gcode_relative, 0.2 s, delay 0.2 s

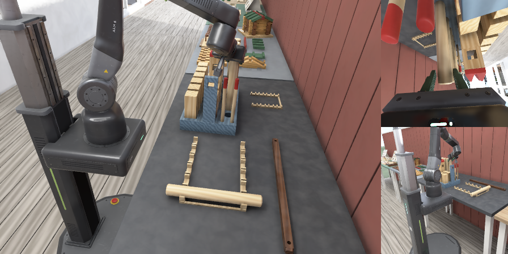R 500 273 1089, 24 79 -56, -96 29 0, 42. Base. Camera 479 -756 1454, -12 82 -56, 99 15 1

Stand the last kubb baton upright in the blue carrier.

G91 G1 X0.1 Y0.3 Z10.8
